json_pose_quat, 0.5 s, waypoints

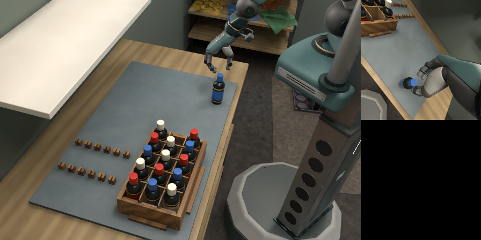R 293 279 971, -16 -18 -97, 65 72 -24, 32, tips 15 24 124, 21 70 125, 4 70 125. Base. Camera -409 1058 1690, 55 -47 -69, -62 -78 4
{"arm": {"position": [0.293, 0.279, 0.971], "rotation": [0.045, -0.359, -0.925, 0.114], "gripper": 0.032, "thumb": [0.015, 0.024, 0.124], "index": [0.021, 0.070, 0.125], "middle": [0.004, 0.070, 0.125]}, "base": [0.000, 0.000, 0.000]}

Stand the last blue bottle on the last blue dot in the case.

{"arm": {"position": [0.293, 0.279, 0.941], "gripper": 0.016, "thumb": [0.015, 0.032, 0.124], "index": [0.021, 0.061, 0.126], "middle": [0.004, 0.062, 0.125]}}
